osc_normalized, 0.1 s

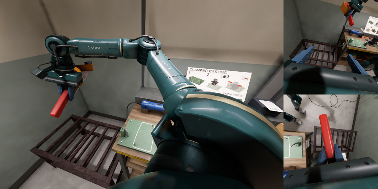R 546 -143 356, 15 24 -96, 74 62 27, 22. L 526 324 353, 30 -86 -42, -95 -32 -2, 110. Base. Head -53 35. Camera 82 -71 607, 49 -65 -58, -80 -60 0

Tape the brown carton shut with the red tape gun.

[0.000, 0.000, 0.000, 0.000, 0.000, 0.000, 1.00, 0.000, 0.000, 0.000, 0.000, 0.000, 0.000, -1.00, 0.011, -0.008, 0.000, 0.000, 0.000]
